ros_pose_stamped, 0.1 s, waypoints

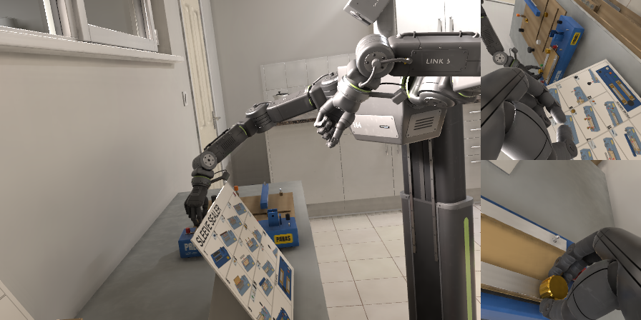R 571 -325 84, -1 -1 -100, 75 66 -2, 20, tips 13 22 104, 20 55 106, 5 55 106, -8 34 55, -18 33 50. L 470 268 368, 57 -2 -82, 34 92 21, 0, tips 15 -31 91, 16 -48 92, 6 -37 62, -8 -34 56, -18 -33 50. Base. Camera 1010 1031 535, -40 -90 -18, -90 42 -13
right_pose: {position: {x: 0.5711, y: -0.3252, z: 0.0843}, orientation: {x: -0.411, y: -0.911, z: 0.008, w: 0.005}}
right_gripper: {position: 0.0204}
right_thumb: {thumb_x: 0.0127, thumb_y: 0.0218, thumb_z: 0.1043}
right_index: {index_x: 0.0197, index_y: 0.0550, index_z: 0.1056}
right_middle: {middle_x: 0.0053, middle_y: 0.0547, middle_z: 0.1058}
right_ring: {ring_x: -0.0080, ring_y: 0.0342, ring_z: 0.0552}
right_little: {little_x: -0.0176, little_y: 0.0325, little_z: 0.0497}
left_pose: {position: {x: 0.4702, y: 0.2685, z: 0.3680}, orientation: {x: 0.197, y: 0.934, z: 0.050, w: 0.296}}
left_gripper: {position: 0.0000}
left_thumb: {thumb_x: 0.0148, thumb_y: -0.0310, thumb_z: 0.0907}
left_index: {index_x: 0.0160, index_y: -0.0476, index_z: 0.0920}
left_middle: {middle_x: 0.0056, middle_y: -0.0368, middle_z: 0.0624}
left_ring: {ring_x: -0.0085, ring_y: -0.0340, ring_z: 0.0555}
left_little: {little_x: -0.0183, little_y: -0.0332, little_z: 0.0502}
base: {forward: 0.0000, left: 0.0000, turn_left: 0.000}

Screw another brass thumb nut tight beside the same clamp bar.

right_pose: {position: {x: 0.5714, y: -0.3242, z: 0.0848}, orientation: {x: -0.588, y: -0.809, z: 0.003, w: 0.001}}
right_gripper: {position: 0.0024}
right_thumb: {thumb_x: 0.0136, thumb_y: 0.0364, thumb_z: 0.1008}
right_index: {index_x: 0.0188, index_y: 0.0455, index_z: 0.1032}
right_middle: {middle_x: 0.0052, middle_y: 0.0495, middle_z: 0.1027}
right_ring: {ring_x: -0.0080, ring_y: 0.0342, ring_z: 0.0522}
right_little: {little_x: -0.0176, little_y: 0.0325, little_z: 0.0477}
left_pose: {position: {x: 0.4710, y: 0.2685, z: 0.3676}, orientation: {x: 0.192, y: 0.934, z: 0.051, w: 0.295}}
left_thumb: {thumb_x: 0.0148, thumb_y: -0.0311, thumb_z: 0.0907}
left_index: {index_x: 0.0160, index_y: -0.0477, index_z: 0.0921}
left_middle: {middle_x: 0.0055, middle_y: -0.0368, middle_z: 0.0625}
left_ring: {ring_x: -0.0085, ring_y: -0.0340, ring_z: 0.0556}
left_little: {little_x: -0.0182, little_y: -0.0332, little_z: 0.0502}
base: {forward: -0.0001, left: 0.0000, turn_left: 0.000}
